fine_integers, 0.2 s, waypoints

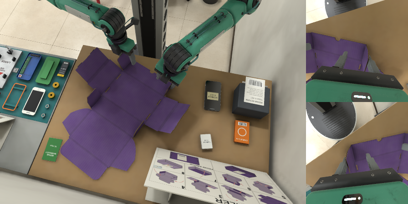R 309 30 57, 6 17 -98, 31 93 18, 57. L 368 219 56, -5 -16 -99, 31 94 -17, 60. Base. Camera 790 302 876, -36 -12 -93, -28 96 -2
30853,2998,5652,4965,30600,2697,5723,36813,21857,5556,-4933,-30682,2589,5990,0,0,0

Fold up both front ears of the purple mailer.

31232,4430,6423,4883,30040,5268,3823,36376,20440,6410,-4837,-30104,5194,3790,12,7,-1
